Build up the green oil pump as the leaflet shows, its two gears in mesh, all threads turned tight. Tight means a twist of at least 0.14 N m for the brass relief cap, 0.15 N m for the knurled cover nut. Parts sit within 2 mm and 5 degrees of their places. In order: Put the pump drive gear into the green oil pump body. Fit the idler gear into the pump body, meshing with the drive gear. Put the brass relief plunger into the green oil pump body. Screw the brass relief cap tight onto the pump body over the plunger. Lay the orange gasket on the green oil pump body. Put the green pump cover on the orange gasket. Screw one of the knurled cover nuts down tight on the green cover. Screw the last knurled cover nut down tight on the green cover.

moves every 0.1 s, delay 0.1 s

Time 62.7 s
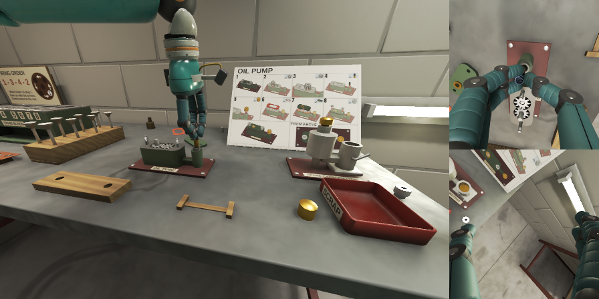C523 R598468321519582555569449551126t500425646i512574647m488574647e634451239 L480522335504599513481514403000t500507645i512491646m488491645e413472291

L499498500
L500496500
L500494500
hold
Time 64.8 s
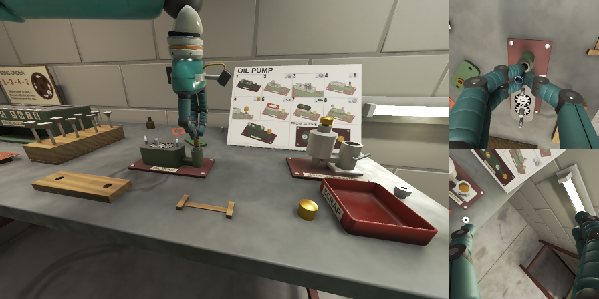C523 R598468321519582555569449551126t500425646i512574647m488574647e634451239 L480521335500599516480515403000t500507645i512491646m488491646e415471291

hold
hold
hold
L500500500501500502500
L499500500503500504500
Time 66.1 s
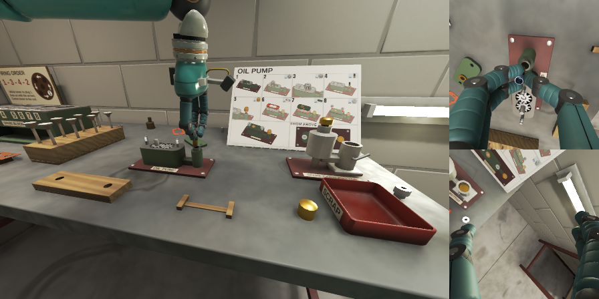C523 R598468321519581555569449551126t500425646i512574647m488574647e633451239 L480522335494598520479518404000t500507645i512491646m488491645e416471292

L499499501
L499497501
L500496500
L500496500
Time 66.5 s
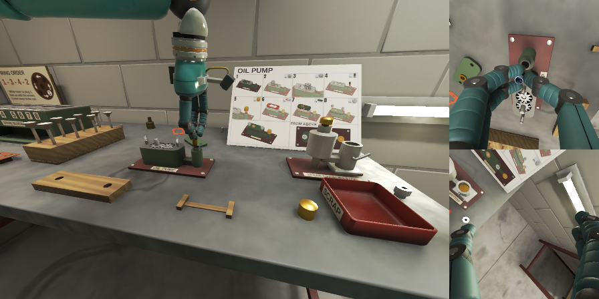C523 R598468321519582555569449551126t500425646i512574647m488574647e634451239 L480522335493598519479518404000t500507645i512491646m488491646e416470292

hold
hold
hold
L500500500502500503500
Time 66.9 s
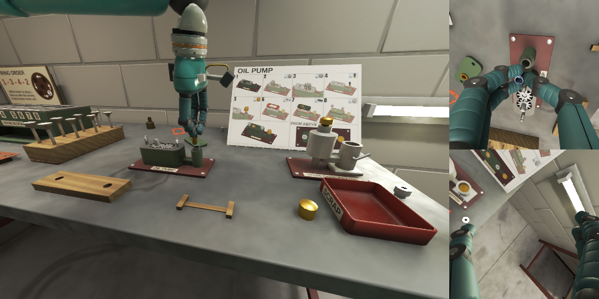C523 R598468321519582555569449551126t500425646i512574647m488574647e633451239 L480521335494598520479518404000t500507645i512491646m488491646e416470292

L500501500503500506500
L501503499503500506500
L501506499502500504500
L500506500502500502500
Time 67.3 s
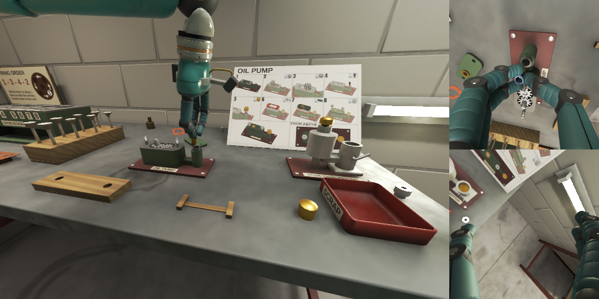C523 R598468321519582555569449551126t500425646i512574647m488574647e633451239 L480522335487596523478520405000t500507645i512491646m488491646e419469292

L500505500
L500505500
hold
hold
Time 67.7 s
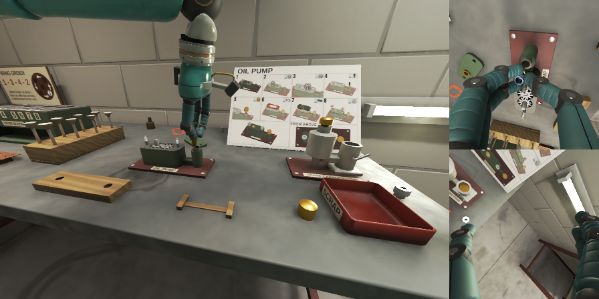C523 R598468321519581555569449551126t500425646i512574647m488574647e633451239 L480522335486596525478521405000t500507645i512491646m488491645e419469293

hold
L499502500
L499500500
L499498501
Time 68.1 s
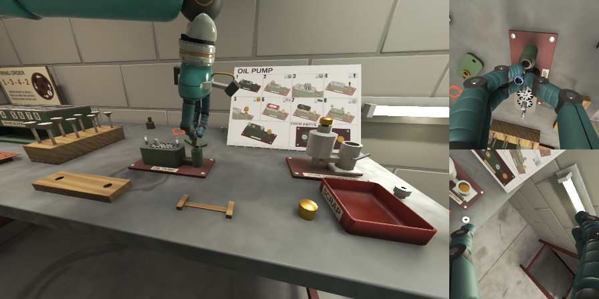C523 R598468321519582555569449551126t500425646i512574647m488574647e633451239 L480522335486596525478521405000t500507645i512491646m488491645e419469293

L499496501
hold
L500498499
hold
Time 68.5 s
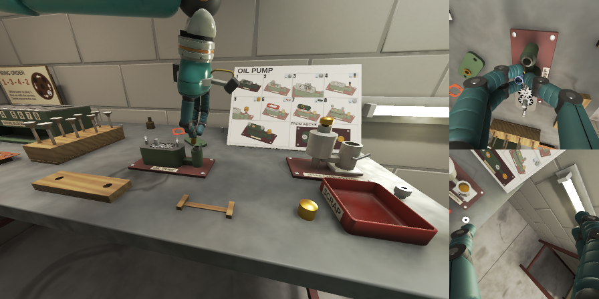C523 R598468321519582555569449551126t500425646i512574647m488574647e634451239 L480521335486596524478521405000t500507645i512491646m488491646e419469293

L500500500
L500500500499500500500
L500500500497500498500
L500500500495500495500
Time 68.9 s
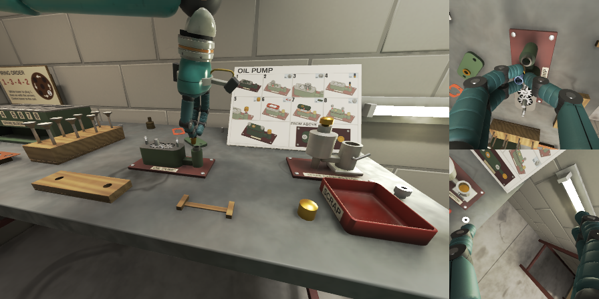C523 R598468321519581555569449551126t500425646i512574647m488574647e633451239 L480521334486596523478520405000t500507645i512491646m488491646e419469293

L499500501492499491500
L499499501489499488500
L500500501490499489500
L500500500494500492500
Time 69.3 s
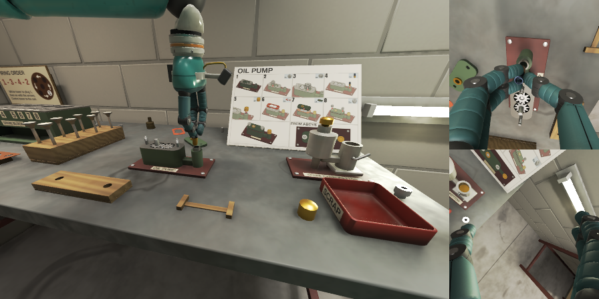C523 R598468321519582555569449551126t500425646i512574647m488574647e633451239 L480521335500599510481510402000t500507645i512491646m488491646e416470292

L500500500497500496500
hold
hold
hold
hold
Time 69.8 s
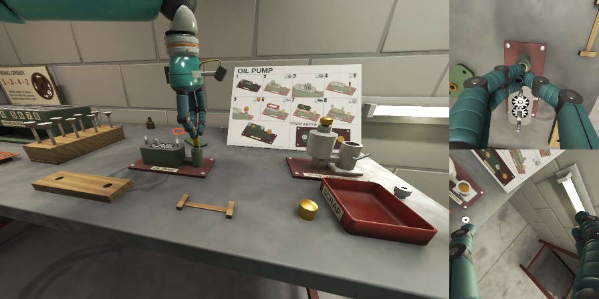C523 R598468321519582555569449551126t500425646i512574647m488574647e633451239 L480521335505600506481507402000t500507645i512491646m488491646e415471291

L500502499
L500504499
L500507500
L500509500
L500510500
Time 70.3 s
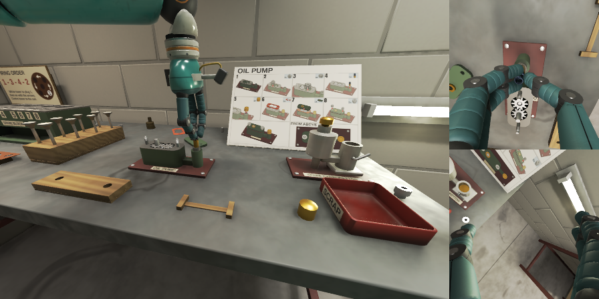C523 R598468321519582555569449551126t500425646i512574647m488574647e633451239 L480523334505600506481507402000t500507645i512491646m488491646e415472291

L500509500
L500507500
L500505500
hold
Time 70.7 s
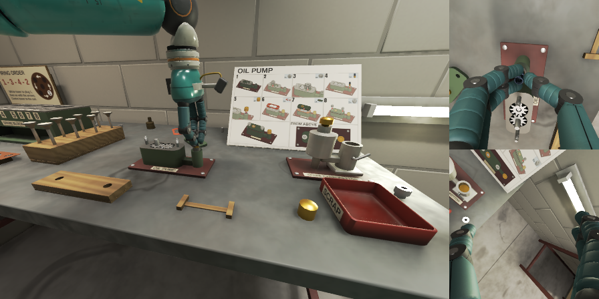C523 R598468321519582555569449551126t500425646i512574647m488574647e634451239 L480526334505600506481507402000t500507645i512491646m488491646e415474291

L500501500
hold
hold
Lt500498499m500502500
Lt500503500i500497500m500498500
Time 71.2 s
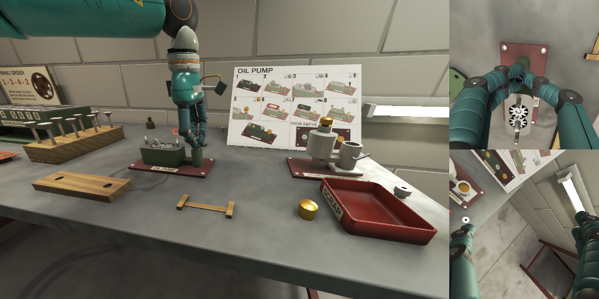C523 R598468321519582555569449551126t500425646i512574647m488574647e634451239 L480527334505600506481507402000t500507645i512491646m488491646e415475291

Lt500510501i500493501m500493501
Lt500511501i500491501m500492501
Li500492501m500492501
Li500493500m500493500
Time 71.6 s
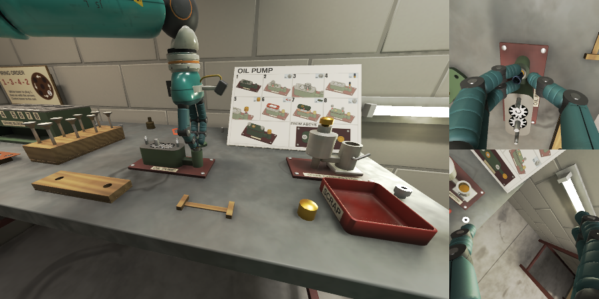C523 R598468321519582555569449551126t500425646i512574647m488574647e634451239 L480527334505600506481507402011t500515645i512487646m488487646e415475291

Li500497500m500497500
Li500499500m500499500
Li500501500m500501500
hold
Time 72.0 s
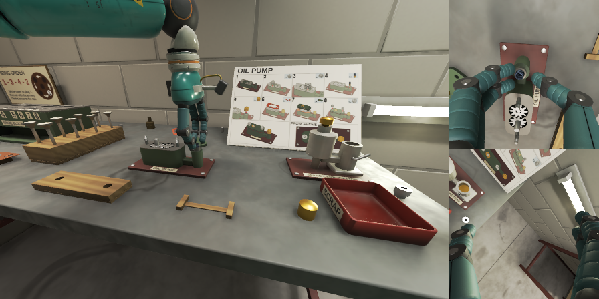C523 R598468321519582555569449551126t500425646i512574647m488574647e633451239 L480527334505600506481507402021t500519646i512481647m488481647e415475291

hold
hold
hold
hold
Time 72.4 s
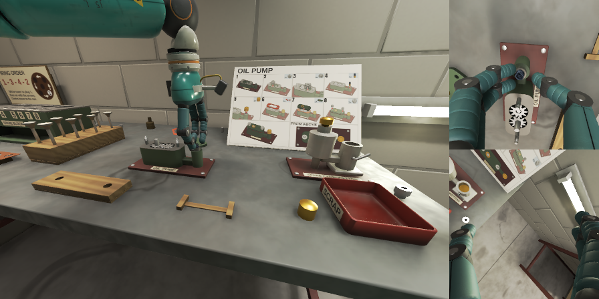C523 R598468321519582555569449551126t500425646i512574647m488574647e633451239 L480527334505600506481507402020t500519646i512482647m488482646e415475291

hold
hold
hold
L502493498502496499500t500506500i500495500m500495500
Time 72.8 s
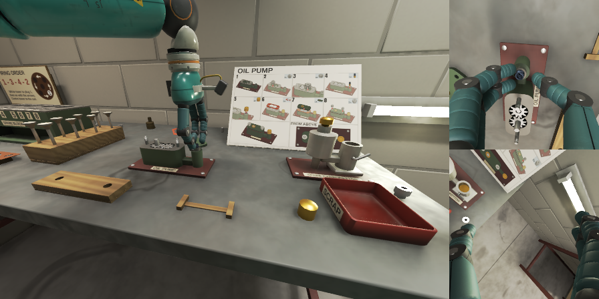C523 R598468321519582555569449551126t500425646i512574647m488574647e634451239 L480527334505600506481507402020t500519646i512482647m488482646e415475291

L506487495505490496500t500508500i500492500m500492500
L515489489510479491500i500493500m500493500
L523497482514468485500
L527500478513461481500
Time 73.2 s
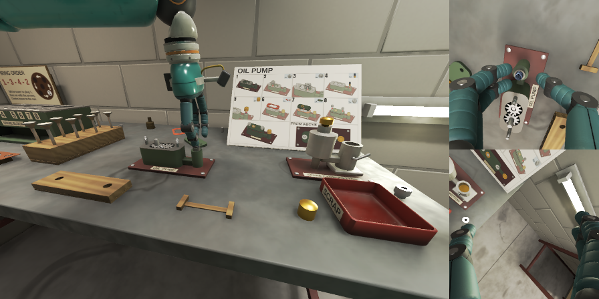C523 R598468321519582555569449551126t500425646i512574647m488574647e633451239 L483523332509598516499516401033t500526646i512475647m488475647e412474290

L530500477509458479500
L533500476504457478500
L533501476500457477500
L533500477496457478500e532531500
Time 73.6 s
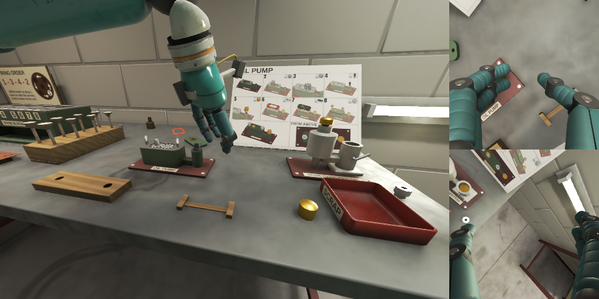C523 R598468321519582555569449551126t500425646i512574647m488574647e634451239 L496523323520590539561520423036t500527646i512474647m488474647e412483288

L534499477491457480500
L534500478486457483500e543511504
L533500479483457485500e541491509
L533500478481457489500e541475511
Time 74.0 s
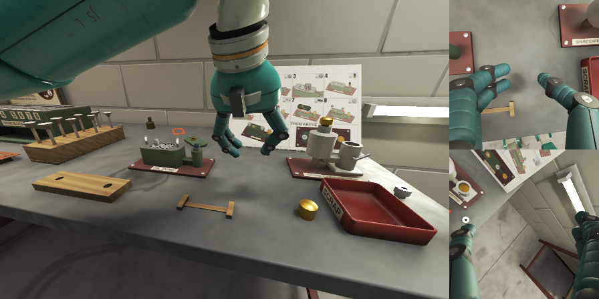C523 R598468321519582555569449551126t500425646i512574647m488574647e634451239 L511523313520589541597489477036t500527646i512474647m488474647e429494289

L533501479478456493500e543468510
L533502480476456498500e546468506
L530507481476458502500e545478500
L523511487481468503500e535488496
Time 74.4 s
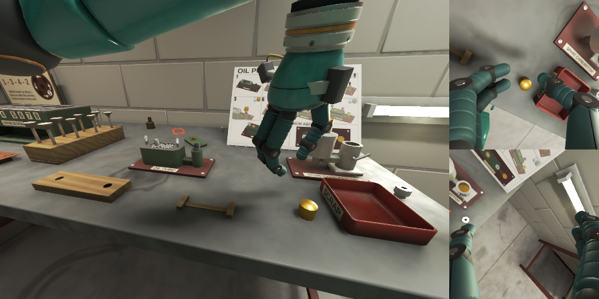C523 R598468321520582555569449551126t500425646i512574647m488574647e634451239 L526524303508598520588483545036t500527646i512474647m488474647e448481293

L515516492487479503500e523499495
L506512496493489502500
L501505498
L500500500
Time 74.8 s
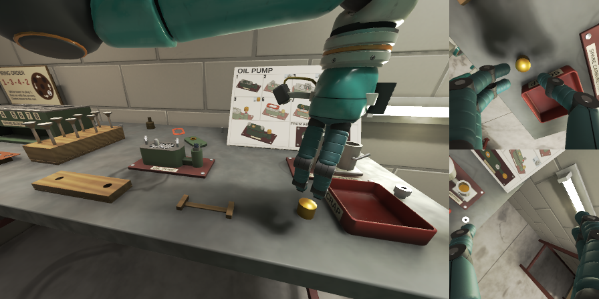C523 R598469321519582554569449551126t500425646i512574647m488574647e633451239 L533529298500600499566501575036t500527646i512474647m488474647e459479291

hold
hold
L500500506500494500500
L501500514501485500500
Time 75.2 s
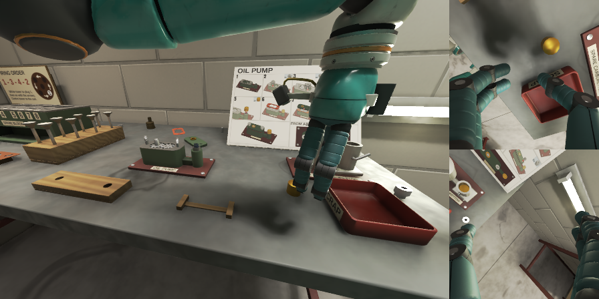C523 R598468321519582555569449551126t500425646i512574647m488574647e634451239 L533529298500600499566500575036t500527646i512474647m488474647e459479291

L501500524501475500500
L501500530500468500500
L500500525500472500500
L500501517501481499500
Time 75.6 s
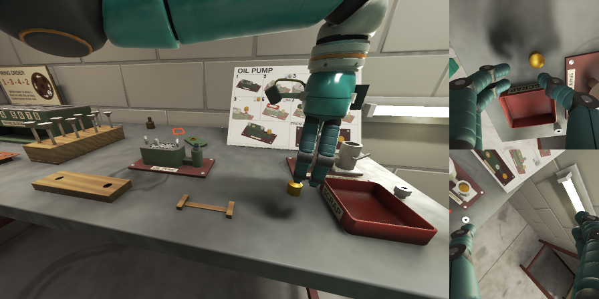C523 R598468321519582555569449551126t500425646i512574647m488574647e633451239 L533530307500600499537501593036t500527646i512474647m488474647e461479291

L501501508501491499500
L500500503
hold
hold
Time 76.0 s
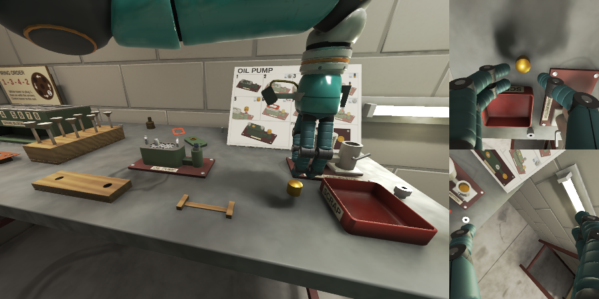C523 R598468321519582555569449551126t500425646i512574647m488574647e634451239 L533530312501600500520500598036t500527646i512474647m488474647e462478290

L500503499
L500506499500500501500
L500509500
L500511500
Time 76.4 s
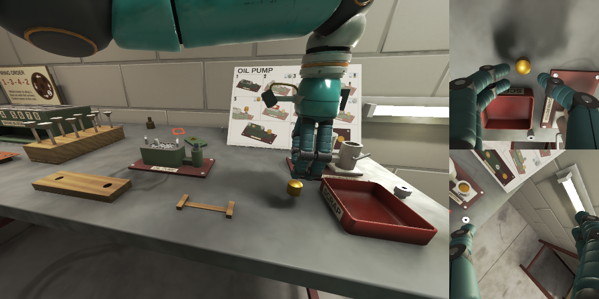C523 R598468321519582555569449551126t500425646i512574647m488574647e634451239 L533531312500600500520500598036t500527646i512474647m488474647e462479290

L500513500
L500513500
L500513500
L500512500
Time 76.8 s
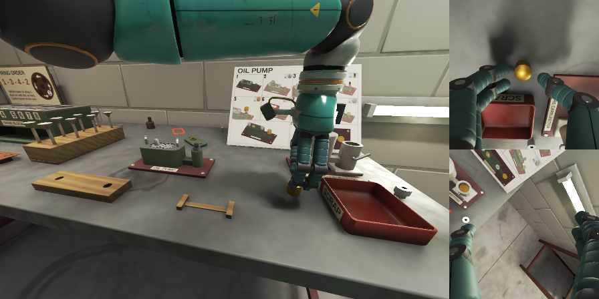C523 R598468321519582555569449551126t500425646i512574647m488574647e634451239 L533537312500600500520500598036t500527646i512474647m488474647e462481290

L500510500
L500508500
hold
hold
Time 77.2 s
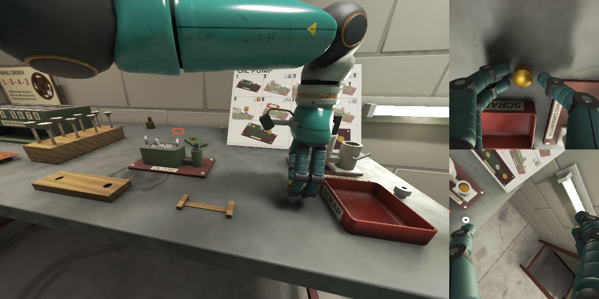C523 R598468321519582555569449551126t500425646i512574647m488574647e634451239 L533541312500600500520500598036t500527646i512474647m488474647e462484289

hold
Lt500494500i500505500m500505500
hold
Lt500494500i500505500m500505500
Lt500494500i500505500m500505500
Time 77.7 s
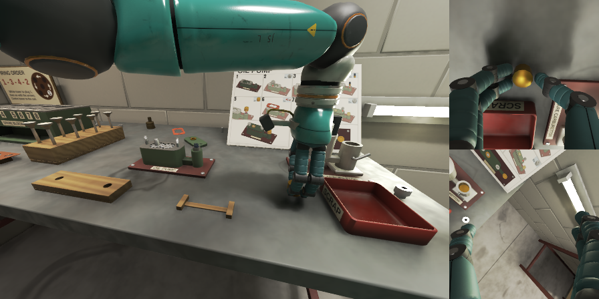C523 R598468321519582555569449551126t500425646i512574647m488574647e634451239 L533541312500600500520500598027t500522646i512478647m488478647e462484289

Lt500494500i500505500m500505500
Lt500494500i500505500m500505500
Lt500498499i500501500m500501500
Lt500491496i500507498m500506498
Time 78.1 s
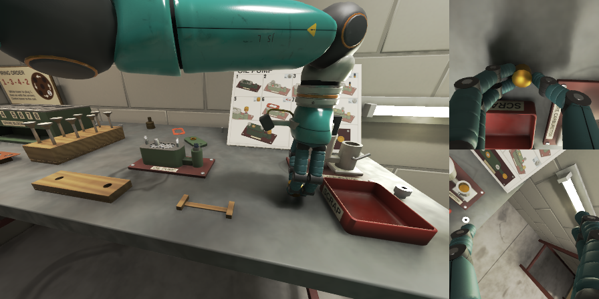C523 R598468321519582555569449551126t500425646i512574647m488574647e634451239 L533541312500600500520500598020t500518647i512481647m488481647e462484289

Lt500483492i500513495m500512495
Lt500478489i500517493m500517493
Lt500479490i500517493
hold
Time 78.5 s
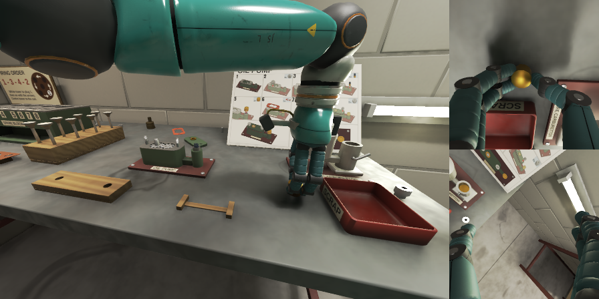C523 R598468321519582555569449551126t500425646i512574647m488574647e633451239 L533541312500600500520500598017t500516645i512482647m488482646e462484289

Lt500480491
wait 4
L500498500
L498492501500498500500
L495481502500495500500
L486472507500485500500
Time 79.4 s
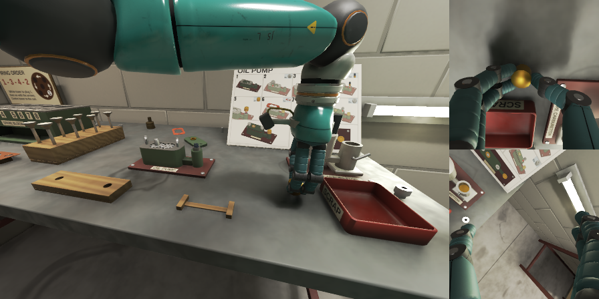C523 R598468321519582555569449551126t500425646i512574647m488574647e633451239 L533540312500600500518500598017t500516645i512482646m488482646e462483289

L473465513500471500500
L462466517500461500500
L457474520500455500500e463486508
L455485521500452500500e462491506
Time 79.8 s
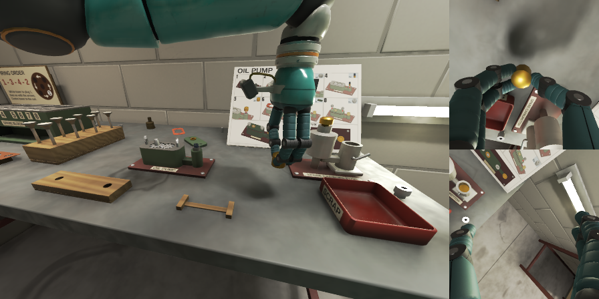C523 R598468321519582555569449551126t500425646i512574647m488574647e633451239 L522526317500600500480500598017t500516645i512482646m488482646e452478293

L454493521501451500500e462494503
L454500521500451500500e462494501
L455500521500452500500e465495499
L455501520500452500500
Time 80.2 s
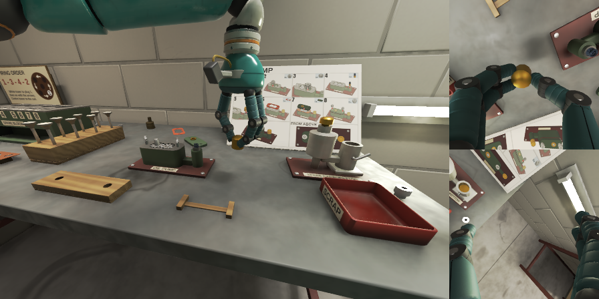C523 R598468321519581555569449551126t500425646i512574647m488574647e633451239 L502522326500600500419500559017t500516645i512482646m488482646e436474294

L457499520501453500500
L464499517501461500500
L475500512500473500500
L486501507500485500500
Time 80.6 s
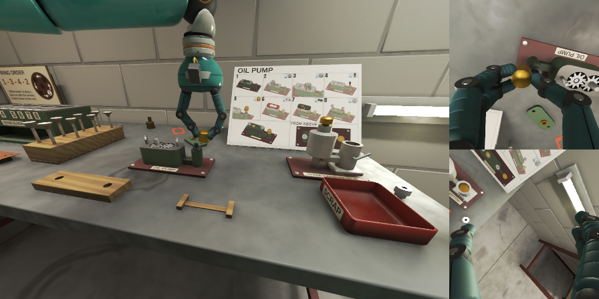C523 R598468321519582555569449551126t500425646i512574647m488574647e634451239 L484521334500600500400500496017t500516645i512482646m488482646e423474293

hold
L500499500501499500500
hold
hold
